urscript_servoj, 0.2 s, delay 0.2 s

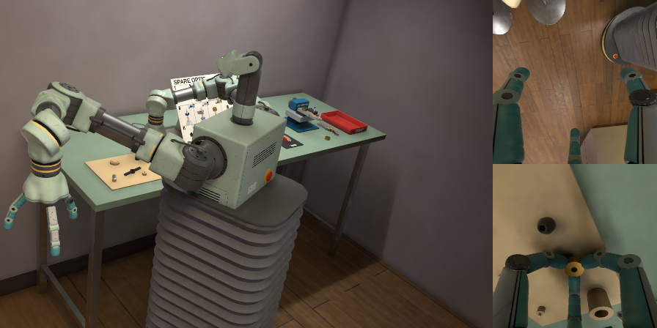R joints 91 46 -110 92 -114 84 -79, 525 -291 3, 0 0 -100, 18 -98 0, 22, tips 0 -20 131, 16 9 132, -16 9 132. L joints 108 19 69 111 28 119 95, 187 579 257, 0 0 -100, 0 -100 0, 142, tips 0 82 147, 71 -41 147, -71 -41 147. Torso joints 378. Base. Camera -564 1287 987, 35 -82 -45, -87 -46 18
servoj([1.5947, 0.7955, -1.9224, 1.5993, -1.9888, 1.4657, -1.3726]) # right
rq_move(215) # right
set_thumb([0.000, -0.020, 0.131]) # right
set_index([0.016, 0.009, 0.132]) # right
set_middle([-0.016, 0.009, 0.132]) # right
servoj([1.8910, 0.3382, 1.2114, 1.9360, 0.4920, 2.0822, 1.6550]) # left
rq_move(0) # left
set_thumb([0.000, 0.082, 0.147]) # left
set_index([0.071, -0.041, 0.147]) # left
set_middle([-0.071, -0.041, 0.147]) # left
set_torso([0.378])
set_base([0.000, 0.000, 0.0000])

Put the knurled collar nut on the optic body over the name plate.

servoj([1.6191, 0.7999, -1.9220, 1.6119, -1.9831, 1.4874, -1.3780]) # right
rq_move(242) # right
set_thumb([0.000, -0.018, 0.130]) # right
set_index([0.011, 0.007, 0.129]) # right
set_middle([-0.011, 0.006, 0.129]) # right
set_base([0.000, 0.000, 0.0004])
